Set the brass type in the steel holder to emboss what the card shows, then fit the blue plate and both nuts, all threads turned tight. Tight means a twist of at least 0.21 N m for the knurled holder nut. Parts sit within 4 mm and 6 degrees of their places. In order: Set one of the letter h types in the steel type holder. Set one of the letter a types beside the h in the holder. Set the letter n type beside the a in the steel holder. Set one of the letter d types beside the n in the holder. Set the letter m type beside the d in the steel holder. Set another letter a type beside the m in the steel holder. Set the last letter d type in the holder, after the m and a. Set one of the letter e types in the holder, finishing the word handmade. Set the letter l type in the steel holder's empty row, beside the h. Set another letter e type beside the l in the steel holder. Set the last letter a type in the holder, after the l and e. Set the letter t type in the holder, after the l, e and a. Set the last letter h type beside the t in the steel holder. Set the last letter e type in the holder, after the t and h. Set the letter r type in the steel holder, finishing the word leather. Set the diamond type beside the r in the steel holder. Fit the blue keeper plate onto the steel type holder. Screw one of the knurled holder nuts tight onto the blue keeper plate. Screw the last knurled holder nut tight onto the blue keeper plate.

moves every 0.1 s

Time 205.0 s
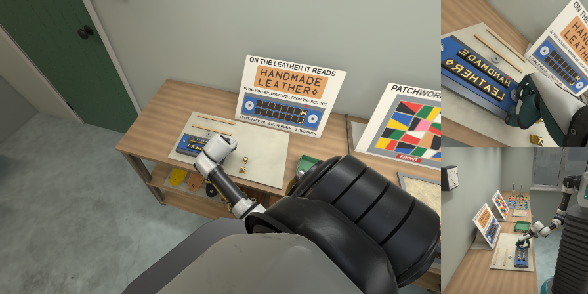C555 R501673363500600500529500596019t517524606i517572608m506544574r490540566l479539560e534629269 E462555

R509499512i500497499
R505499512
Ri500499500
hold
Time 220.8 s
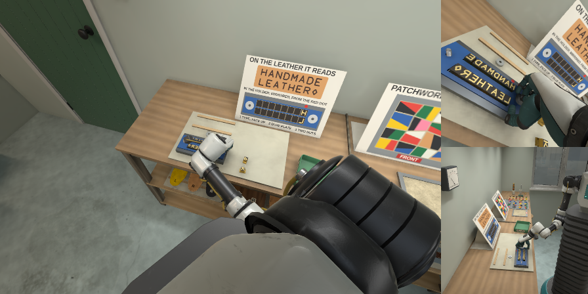C555 R497674365500600500529500596017t518525606i517570608m506544574r490540566l479539560e530629270 E462555

R517501490
R514501492
R510501499i500497500
R501500506500496500500t500499500
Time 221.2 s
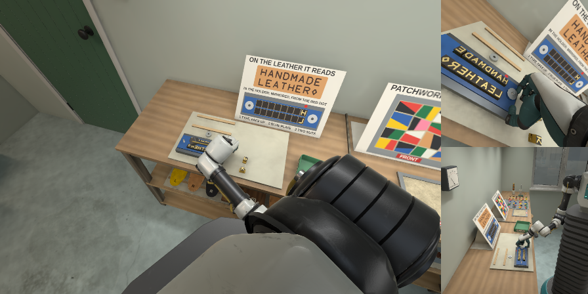C555 R502674363500600500529500596017t517524606i517569607m506544574r490540566l479539560e535629269 E462555

R492500509500489500500
R488500507500482500500i499501501
R492500504500479500500i499502501
R497500501500479500500t500505500i500496501
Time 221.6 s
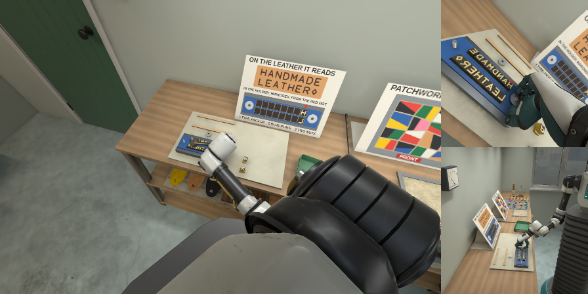C555 R499674366500600501508499600018t517524606i517569607m506544574r490540566l479539560e537629271 E462555

R499500499499480500500
R499500499499484500500i500495500
R500501499500491500500t500498500i500498500
R499501499500501500500t500505498i501494498m500500498r500500499l500500499
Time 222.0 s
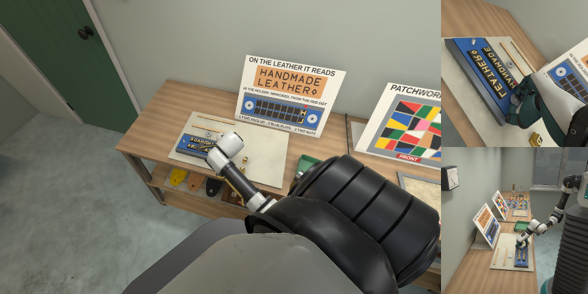C555 R499674366500600500487500599013t518526607i517565607m506544574r490540566l479539560e543628273 E462555

R499501499500511500500t500512495i502489494m500500497r500500497l500500497
R499501499500518500500t501517493i503485492m500500497l501500497
R499500499500521499500m500500497r500500497
R500500499500521499500t503518492i503484492m500500497r500500497l501501497
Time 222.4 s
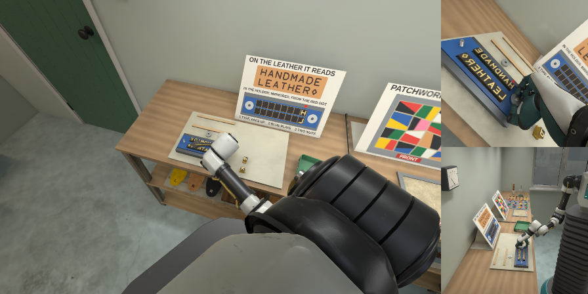C555 R499674366500600500507500600012t515528606i518565607m506544571r490540563l479539557e537629272 E462555

R500501499500521500500m500500497
R500501499500521500500i503483492m500500497r500500497l500500498
R500501499500521500500t505517492m500500497r500500497l500500498
R499501499499521500500
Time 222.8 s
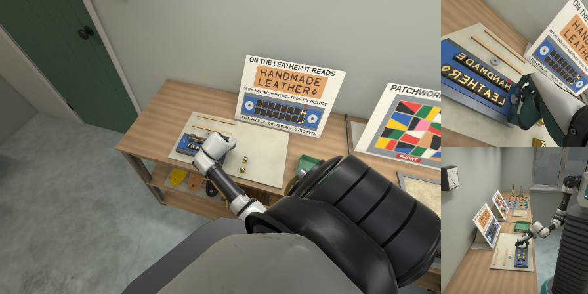C555 R499674366500600500532500595011t515528606i520564607m506544567r491540560l479539554e530629272 E462555

R499501499499521500500t505517492m500500497r499501498l500501498
R498501499500522499500
R498501499500522499500
R499501499499517500500t506517491m500501498r500501499l500501499
